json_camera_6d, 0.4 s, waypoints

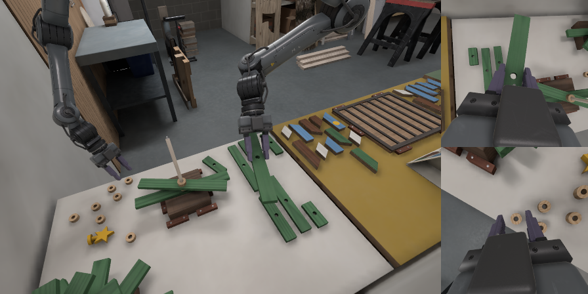R -403 106 823, 49 76 42, -48 64 -60, 46. L 114 28 605, 11 99 2, -99 11 -2, 39. Base. Camera 696, -6 -71 -70
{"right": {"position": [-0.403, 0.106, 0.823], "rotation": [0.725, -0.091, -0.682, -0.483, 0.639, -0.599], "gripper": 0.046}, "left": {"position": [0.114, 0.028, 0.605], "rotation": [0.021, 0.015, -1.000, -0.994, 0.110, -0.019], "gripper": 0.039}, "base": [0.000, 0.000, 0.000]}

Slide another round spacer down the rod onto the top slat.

{"right": {"position": [-0.403, 0.106, 0.823], "rotation": [0.725, -0.091, -0.682, -0.483, 0.639, -0.599], "gripper": 0.046}, "left": {"position": [-0.021, -0.025, 0.562], "rotation": [-0.270, -0.006, -0.963, -0.946, -0.183, 0.266], "gripper": 0.030}, "base": [0.000, 0.000, 0.000]}
